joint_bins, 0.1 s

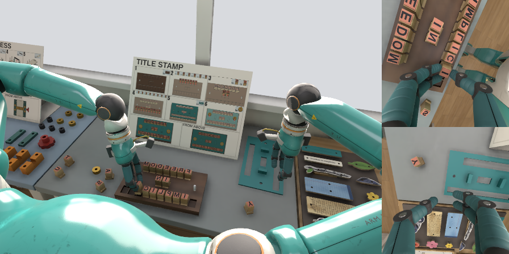R joints 108 93 -68 113 -77 92 -142, 467 -321 904, 0 0 -100, 99 15 0, 28, tips 0 -23 145, 12 22 147, -12 22 147. L joints 128 68 -90 131 -69 64 -72, 346 69 863, -16 -23 -96, -91 -35 23, 13, tips 0 16 145, 12 -15 146, -12 -14 146. Torso joints 356. Base. Camera -77 -196 1451, 76 19 -63, 25 -97 1

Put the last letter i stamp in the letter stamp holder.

128 128 128 128 128 128 128 57 128 128 128 128 128 128 128 128 128 127 129 128 128 127 128 128 21 128 128 128 128 128 128 128 128 128 128 128 128 128
